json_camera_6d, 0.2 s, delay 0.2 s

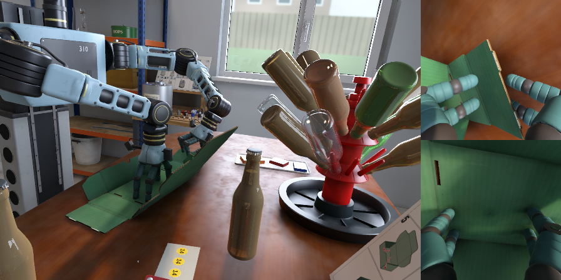R -164 135 803, -7 96 29, 31 -25 92, 107, tips 19 -62 131, 19 62 131, -19 62 131, -19 -62 131. L -81 66 1026, -51 86 10, 65 31 70, 33, tips 19 26 111, 19 -24 109, -19 -24 109, -19 24 109. Base. Camera 1136, 7 -96 -29
{"right": {"position": [-0.164, 0.135, 0.803], "rotation": [-0.948, -0.153, 0.279, 0.310, -0.251, 0.917], "gripper": 0.107, "thumb": [0.019, -0.062, 0.131], "index": [0.019, 0.062, 0.131], "middle": [-0.019, 0.062, 0.131], "ring": [-0.019, -0.062, 0.131]}, "left": {"position": [-0.081, 0.066, 1.026], "rotation": [-0.565, -0.419, 0.711, 0.650, 0.306, 0.696], "gripper": 0.033, "thumb": [0.019, 0.026, 0.111], "index": [0.019, -0.024, 0.109], "middle": [-0.019, -0.024, 0.109], "ring": [-0.019, 0.024, 0.109]}, "base": [0.000, 0.000, 0.000]}

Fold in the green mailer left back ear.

{"right": {"position": [-0.166, 0.146, 0.808], "rotation": [-0.947, -0.159, 0.281, 0.314, -0.250, 0.916], "gripper": 0.092, "thumb": [0.019, -0.058, 0.133], "index": [0.019, 0.062, 0.131], "middle": [-0.019, 0.062, 0.131], "ring": [-0.019, -0.056, 0.133]}, "left": {"position": [-0.086, 0.052, 0.980], "rotation": [-0.857, -0.209, 0.471, 0.404, 0.296, 0.866], "gripper": 0.033, "thumb": [0.019, 0.025, 0.111], "index": [0.019, -0.025, 0.109], "middle": [-0.019, -0.025, 0.110], "ring": [-0.019, 0.025, 0.109]}, "base": [0.000, 0.000, 0.001]}
